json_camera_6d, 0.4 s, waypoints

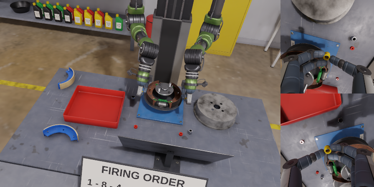R 9 -1 1251, -5 69 72, 32 -67 67, 7, tips 0 -13 129, 12 14 130, -12 8 129. L 231 34 1236, -8 69 72, 0 72 -69, 6, tips 0 13 129, 12 -14 131, -12 -7 130. Base. Camera 1821, 7 -74 -67
{"right": {"position": [0.009, -0.001, 1.251], "rotation": [-0.947, -0.260, 0.188, 0.317, -0.672, 0.669], "gripper": 0.007, "thumb": [0.000, -0.013, 0.129], "index": [0.012, 0.014, 0.130], "middle": [-0.012, 0.008, 0.129]}, "left": {"position": [0.231, 0.034, 1.236], "rotation": [0.997, 0.054, 0.057, 0.000, 0.722, -0.691], "gripper": 0.006, "thumb": [0.000, 0.013, 0.129], "index": [0.012, -0.014, 0.131], "middle": [-0.012, -0.007, 0.130]}, "base": [0.000, 0.000, 0.000]}

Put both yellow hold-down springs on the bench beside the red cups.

{"right": {"position": [0.028, 0.089, 1.197], "rotation": [-0.967, -0.214, 0.137, 0.249, -0.687, 0.683], "gripper": 0.005, "thumb": [0.000, -0.012, 0.128], "index": [0.012, 0.013, 0.129], "middle": [-0.012, 0.008, 0.129]}, "left": {"position": [0.178, 0.113, 1.184], "rotation": [0.995, 0.097, 0.000, -0.070, 0.714, -0.697], "gripper": 0.005, "thumb": [0.000, 0.012, 0.129], "index": [0.012, -0.012, 0.130], "middle": [-0.012, -0.007, 0.130]}, "base": [0.000, 0.000, 0.000]}
